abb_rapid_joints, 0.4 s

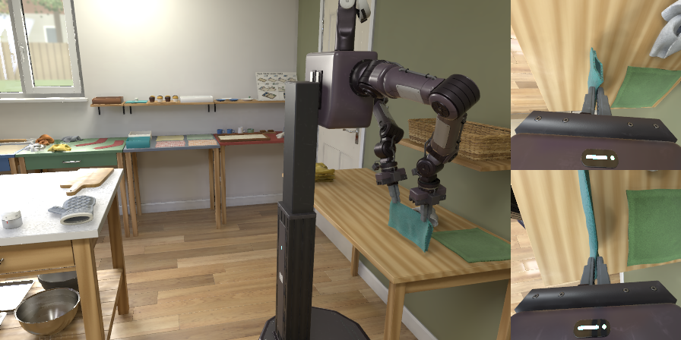R joints 58 83 -109 126 -33 -28 26, 277 -275 151, 15 14 -98, 99 -4 15, 4. L joints 69 9 -116 107 -46 -38 85, 278 -90 152, 15 -30 -94, 99 3 15, 4. Torso joints 932. Base. Camera -589 -1359 676, 21 94 -27, 98 -22 0
T_ROB_R: MoveAbsJ [57.6,83.4,-109.1,126.1,-33.1,-27.6,26.0], vmax, fine, tool0;
T_ROB_R: g_MoveTo 4.1;
T_ROB_L: MoveAbsJ [68.7,9.4,-115.9,107.0,-46.2,-37.9,85.3], vmax, fine, tool0;
T_ROB_L: g_MoveTo 3.9;
Set_torso [931.9];
Set_base [0.0,0.0,0.0];

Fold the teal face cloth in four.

T_ROB_R: MoveAbsJ [58.2,74.3,-108.7,126.2,-33.8,-34.6,33.1], vmax, fine, tool0;
T_ROB_R: g_MoveTo 0.0;
T_ROB_L: MoveAbsJ [72.2,17.6,-120.4,112.0,-39.5,-39.1,79.9], vmax, fine, tool0;
T_ROB_L: g_MoveTo 0.0;
Set_base [0.0,0.1,0.0];
